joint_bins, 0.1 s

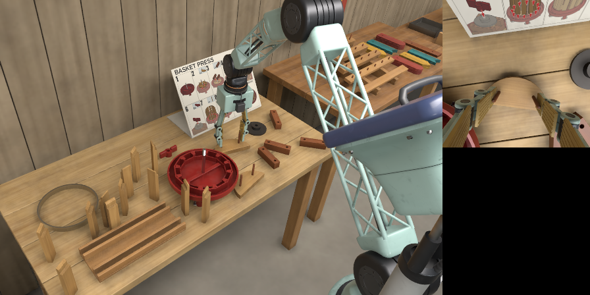R joints 16 46 92 0 43 0, 841 -240 59, 0 0 -100, -29 -96 0, 87. Torso joints 23. Base. Camera -66 687 1096, 55 -53 -64, -66 -75 6

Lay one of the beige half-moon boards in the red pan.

128 126 128 128 130 128 111 128 128 128 128
